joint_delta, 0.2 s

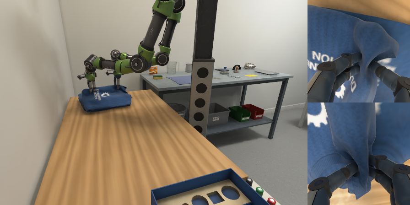R joints -16 8 92 -149 105 -100, 490 -67 915, 12 -11 -99, 52 -84 16, 7, tips 0 -8 143, 12 16 146, -12 16 146. L joints -11 17 77 28 -56 139, 635 63 916, 8 -7 -99, 72 -69 11, 8, tips 0 22 144, 12 -2 147, -12 -3 146. Torso joints 748. Base. Camera -36 1163 1284, 18 -92 -35, -98 -19 0

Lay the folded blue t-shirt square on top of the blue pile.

R511506494493502487493t500518491i500485494m500484494 L494513480506512494492t500478491i500518491m500515492 B500500500
